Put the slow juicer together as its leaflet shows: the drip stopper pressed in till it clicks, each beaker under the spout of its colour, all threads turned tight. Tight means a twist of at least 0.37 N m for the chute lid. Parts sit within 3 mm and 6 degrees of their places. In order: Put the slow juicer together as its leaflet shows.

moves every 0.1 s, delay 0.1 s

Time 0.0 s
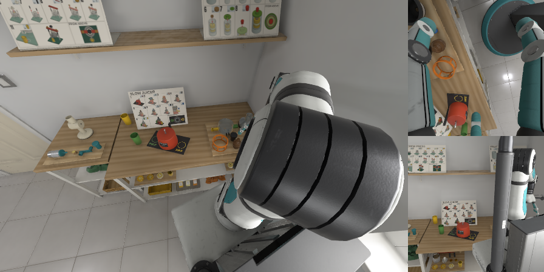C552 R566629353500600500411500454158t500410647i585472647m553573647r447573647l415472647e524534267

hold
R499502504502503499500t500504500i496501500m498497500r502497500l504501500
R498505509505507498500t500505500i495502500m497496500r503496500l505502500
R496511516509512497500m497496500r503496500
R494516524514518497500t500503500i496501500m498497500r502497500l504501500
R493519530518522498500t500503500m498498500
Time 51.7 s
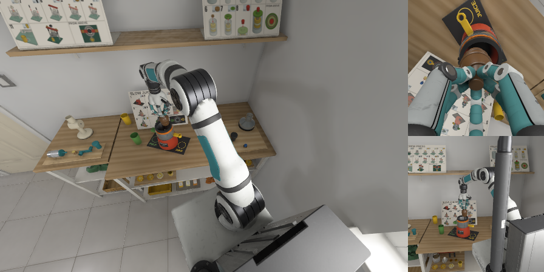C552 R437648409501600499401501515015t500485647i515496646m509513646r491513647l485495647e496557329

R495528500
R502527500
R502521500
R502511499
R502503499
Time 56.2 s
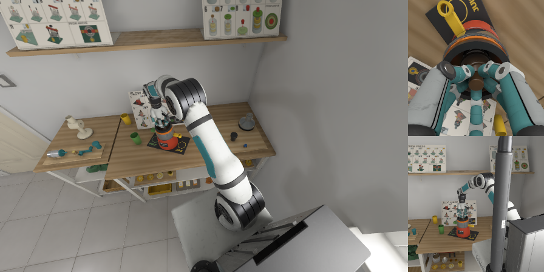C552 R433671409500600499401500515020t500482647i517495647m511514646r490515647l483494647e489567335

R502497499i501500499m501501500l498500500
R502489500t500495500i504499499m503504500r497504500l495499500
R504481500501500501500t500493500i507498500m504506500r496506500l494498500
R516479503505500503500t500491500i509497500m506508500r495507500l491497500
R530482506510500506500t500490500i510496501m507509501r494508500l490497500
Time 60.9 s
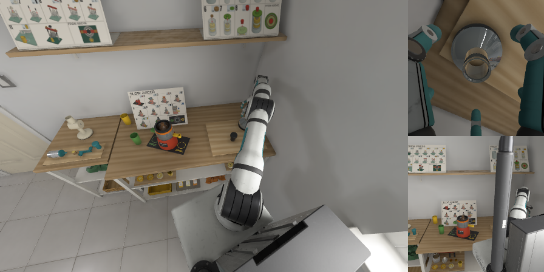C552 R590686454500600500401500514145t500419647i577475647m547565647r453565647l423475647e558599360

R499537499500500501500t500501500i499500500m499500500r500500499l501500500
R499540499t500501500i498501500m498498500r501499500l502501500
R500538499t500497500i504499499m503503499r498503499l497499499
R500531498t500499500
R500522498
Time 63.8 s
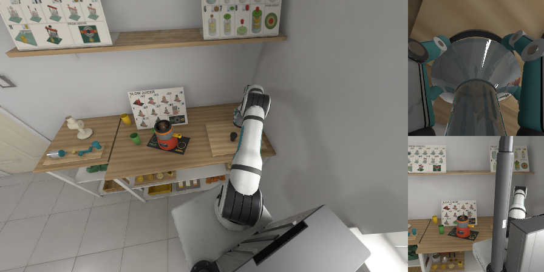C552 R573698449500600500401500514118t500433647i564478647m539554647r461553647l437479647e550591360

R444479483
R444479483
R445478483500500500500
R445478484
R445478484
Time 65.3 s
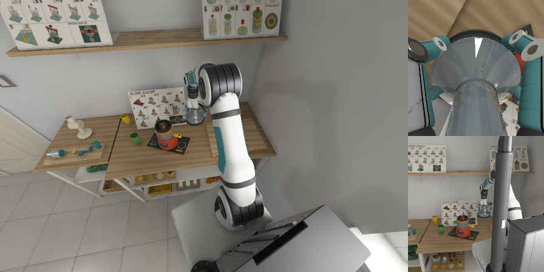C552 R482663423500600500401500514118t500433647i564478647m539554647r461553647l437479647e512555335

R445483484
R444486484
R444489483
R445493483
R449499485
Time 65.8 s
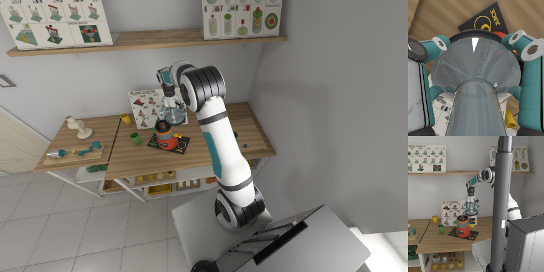C552 R451655414500600500401500514118t500433647i564478647m539554647r461553647l437479647e500556331

R462508489
R477517493
R491520497
R499519499
R502511499500500501500
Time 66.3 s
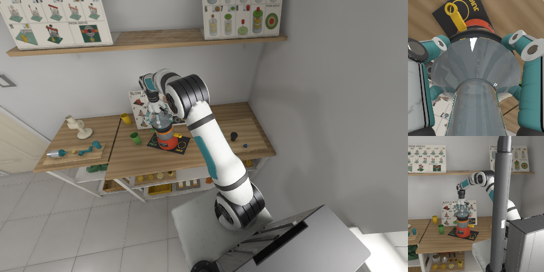C552 R433661409500600500401500514118t500433647i564478647m539554647r461553647l437479647e491563332

Rm478465493
hold
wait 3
R502499500
R503499500
R503499500
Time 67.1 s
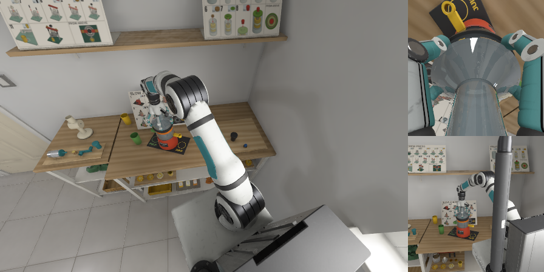C552 R433664409500600500401500514118t500433647i564478647m540554647r461553647l437479647e490563333

hold
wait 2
R501499500
R501500500500500501500
R501502500
R502503500i461516493r524468494l540511493
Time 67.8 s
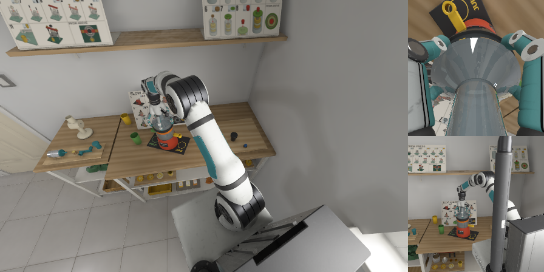C552 R433665409499600500401499514118t500433647i564478647m540554647r461553647l437479647e491564333

R502504499
R502504499
R501504499
R501504500
R501504500
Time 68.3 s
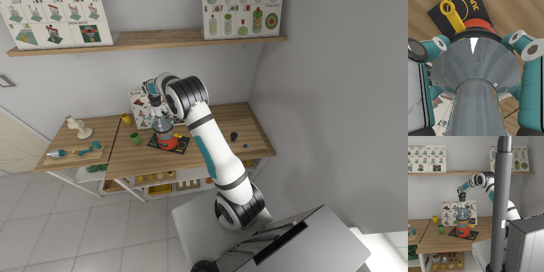C552 R433668409499600500401499514118t500433647i564478647m540554647r461553647l437478647e490564334

R502504500
R502504499
R501503499
R501503499
R501504500
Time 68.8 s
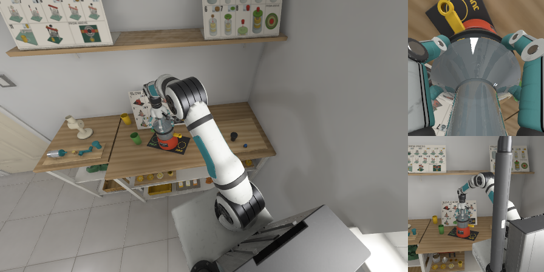C552 R433671409499600500401499514117t500432647i564478647m540554647r461553647l437478647e490565334

R502504500
R502504500
R501504499
R501503499
R501502499
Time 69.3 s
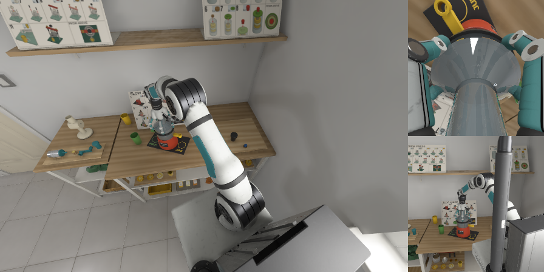C552 R433674409499600500401499514117t500432647i564478647m540554647r461553647l437478647e489567335

hold
R501499500
R501499499
Ri460515493m479465493r525469494l539512493
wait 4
R502499499500504500500
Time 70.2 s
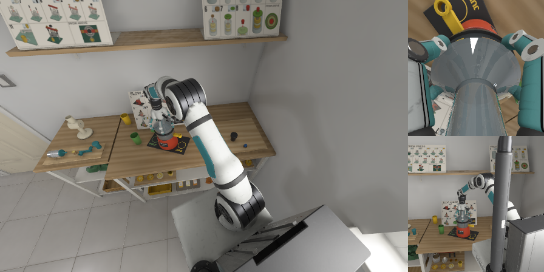C552 R433674409499600500401499514117t500432647i564478647m540554647r461553647l437478647e489567335

R502499499500512500500
R502500499500518501500
R502500499500519501500
R501500499500519500500
R501500499500519500500
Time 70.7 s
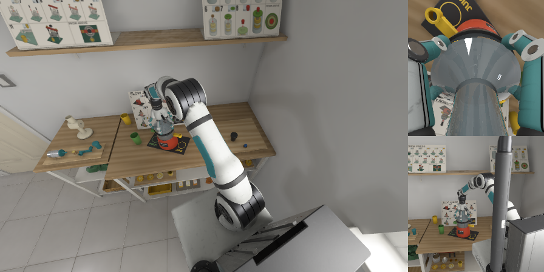C552 R433674409499600500407499536117t500433647i564478647m540554647r461553647l437478647e489567335

R501500499500519501500
R501500499500519501500
R501500499500519500500
R501500499500519500500
R501500499500519501500
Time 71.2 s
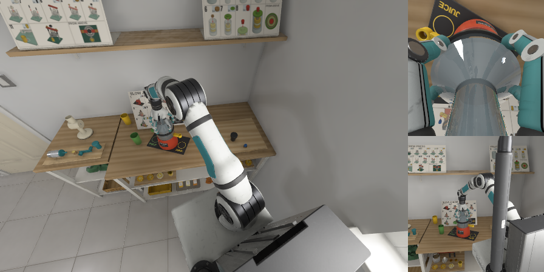C552 R433674409500600500426500567117t500432647i564478647m540554647r461553647l437478647e489567335

R501500499500519501500
R501499499500518500500
R501500499500518500500
R501500499501519501500
R501500499501519501500
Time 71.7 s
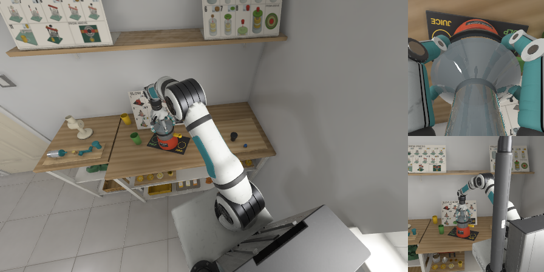C552 R433674409500600500454500589117t500432647i564478647m540554647r461553647l437478647e489567335

R501500499500519500500
R501500499500519500500
R501500499501519501500
R502500499501519500500
R502500500500519500500
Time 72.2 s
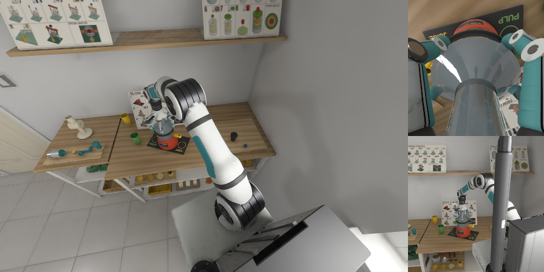C552 R433674409500600501489499599117t500432647i564478647m540553647r461553647l437479647e489567335

R501500500500519501500i459516493r523469494l539510494
R502500499501516500500
R502500499501511500500
R502500499500508500500
R502500499500507500500i460517493m476466493r521468494
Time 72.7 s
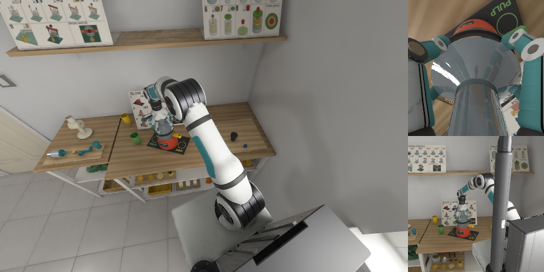C552 R433675409500600501518499598117t500432647i565477647m541553647r462554647l438479647e489567335

R501498500500499500500t501526498l539507493
Rt501526498i460520493m472468493r517466494l538506493
hold
hold
hold
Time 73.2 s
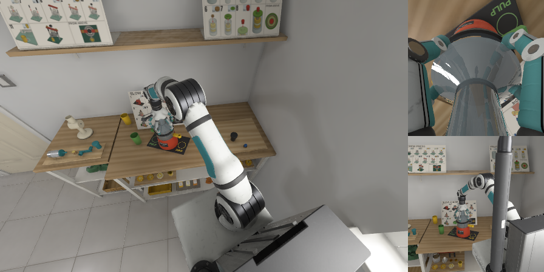C552 R433675409500600501518499598117t500432647i565477647m541553647r462553647l438479647e489567335

R502499499t501521499i466514496m480473496r517474496l531507496
R502500499t500508500i487506500m492489500r506490500l512502500
Rt500499500i500500501m500500501r500500501l500500501
R502500499500502500500i501500500m500501500r499500500l499500500
Rt500499500r499500500
Ri500501500m499500500l500499500
Rt500498500i502500500m501501500r499501500l498499500
R501497500t500493500i506499500m503505500r496505500l494497500
R501489500t500491500i510498500m505510500r493508500l491497500
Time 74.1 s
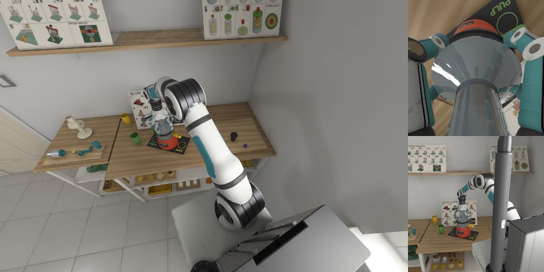C552 R433675409500600501519499598123t500430647i568476647m543556647r461556647l435478647e489567335

R501479499502500501500t500494499i507499499m503507499r495506499l493498499
R502469498508500506500i502500499m501503499r497503499l496500499
R503463498514500511500i499501500m499500500
R504461497520500515500i498501500m499500500
R506464497524500517500t500505500i498501500m498499500r501499500l501501500
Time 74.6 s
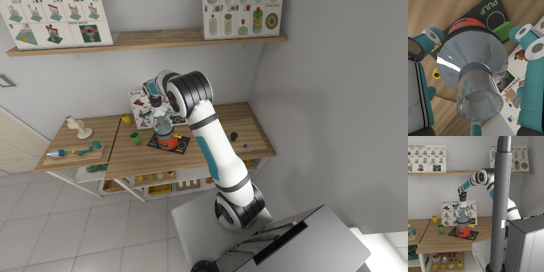C552 R433663409492599512520490597140t500422646i575475646m547563647r454563647l427476647e495556327

R522471499524498514500t500509500i495502500m497496500r503496500l505502500
R541481500521495509500t500511500i492503500m495493500r505494500l508502500
R553491501518494503500t500509500i490503500m494492500r506492500l510503500
R559499502516495498500i490503500m494491500r506491500l510503500
R559507501515496495500t500504500i490503500m494491500r506491500l510504500
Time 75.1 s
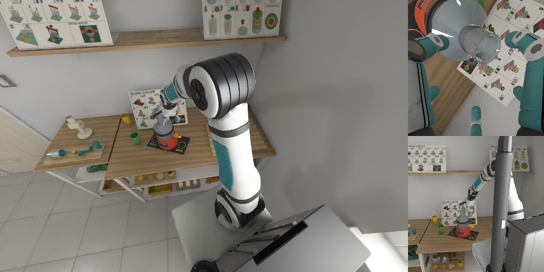C552 R448649410470582548520456588122t500433646i567478646m541557647r459557647l434478647e512540309

R559513500513496494500t500504500i489503500m493491500r507491500l511504500
R556519500510496492500t500505500i489504500m493491500r507491500l511504500
R555523501507497491500t500507500i490503500m494492500r506492500l505501500
R554527501505498490500t500508500i495502500m497496500r503496500l505501500
R554530500504498488500t500508500i496501500m498497500r502497500l504501500
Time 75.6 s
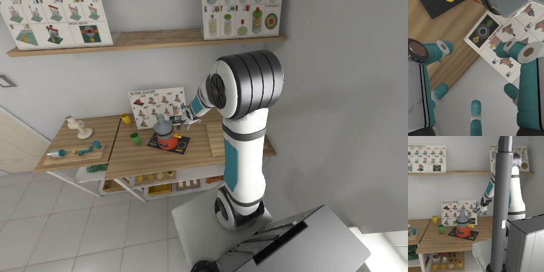C552 R478658411474574563506436577095t500441646i551483646m532544647r469543647l449484647e520537307

R554529500503498487500t500505500
R555527500502498487500t500500501i499500500l501500500
R556525500501498487500t500506499i491503498m494492498r506492498l509503498
R556524499500498487500t500501500i499500500m500499500r500499500l501500500
R556523500500498487500t500502500r499501500l499500500
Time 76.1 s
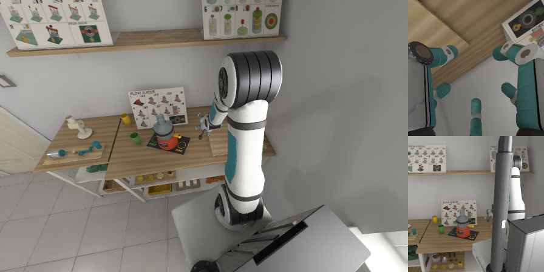C552 R507673411488574566487433573083t500448647i546485646m528539646r472539646l454485646e524541316

R556522500499498486500i504499501
R556521500498497486500
R556520500497497487500m500501500
R554518500497498488500
R550516500497498489500
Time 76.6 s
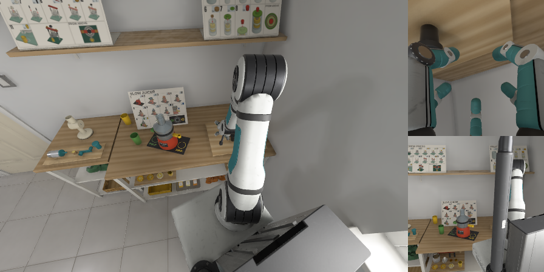C552 R538686411503577564467441573083t500450647i547485646m529540647r471540646l453485646e534546326

R539512501497498491500
R527508500498499494500
R514504500499500497500
hold
R500499499
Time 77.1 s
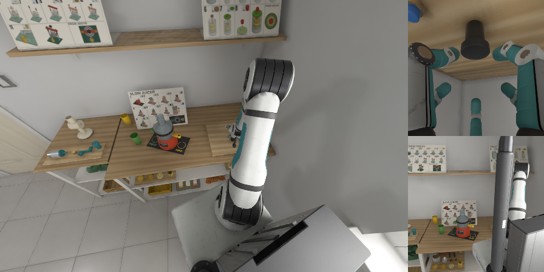C552 R556692412511579561457449574083t500450647i547485646m529540647r471540646l453485646e541551332

hold
hold
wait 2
R499499499
hold
hold
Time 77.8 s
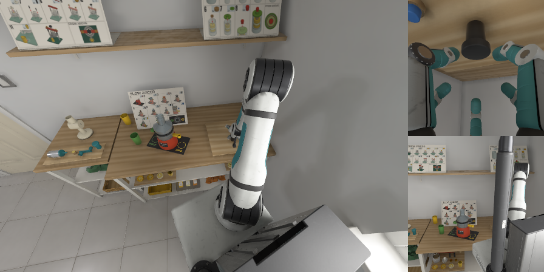C552 R556692412512579560457449575083t500450647i547485646m529540647r471540646l453485646e541550332

hold
R500508501500499499500t500503500i497501500m498497500r502498500l503501500
R500517502i496501500r502497500
R501524504500499499500t500508499i489504498m493490498r507491498l511504498
R501525505500499499500t500502500i498501500m499499500r501499500l501500500
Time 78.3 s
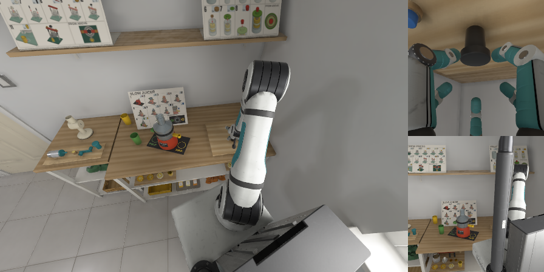C552 R556697413512579560455450574078t500453647i545485646m527538647r473538646l455486646e541553335

R501523504
R501519503r498503501l497499501
R501510500m501501500
R501502499
R500499499
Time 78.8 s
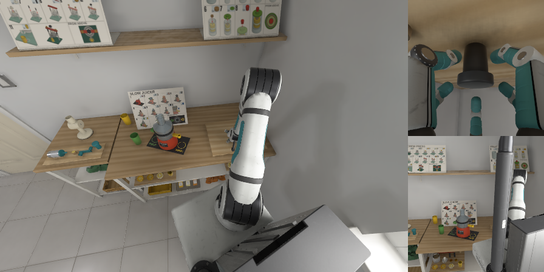C552 R557707414512579560454450574075t500455647i543486646m527537647r473537646l457486646e543562343

Rt500502500i499500500m499499500r501499500l501500500
Rt500505500i495501500m497496500r503496500l505502500
Rt500508500i492502500m495493500r505493500l508503500
Rt500510500i490503500m494491500r506491500l510503500
Rt500511500i489504500m493491500r506491500l510503500
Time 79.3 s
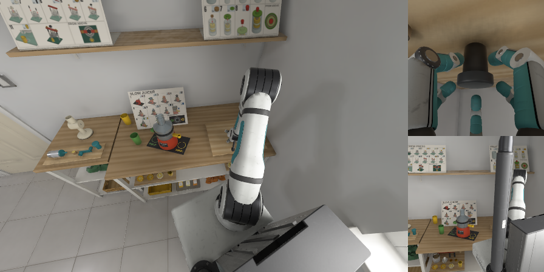C552 R557707415512579560454450574063t500461647i538487647m523532646r477532646l462488646e543562344

Rt500511500i489504500m493491500r507491500l511503500
Rt500511500i489504500m493491500r507491500l511504500
Rt500501500i495502500m499498500r504495500l501501500
Rt500505497i493502496m494489495r503495497l510503495
Rt500511493i485504491m488481489r507490492l519505490
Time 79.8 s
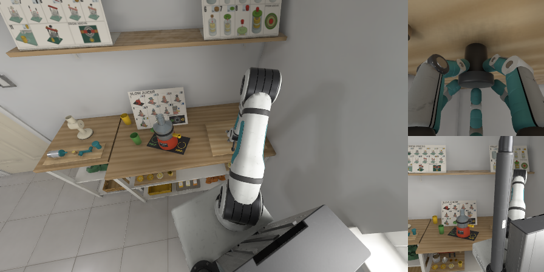C552 R557707415512579561454450574043t500471648i528492648m519527648r485521647l468491648e543562344

Rt500516492i480506488m485478486r510486490l525507487
Rr509488492l524507488
Rt500514493r507491495
Ri480505490r506492496
Rr506493497
R500497499l524507487
R500489499
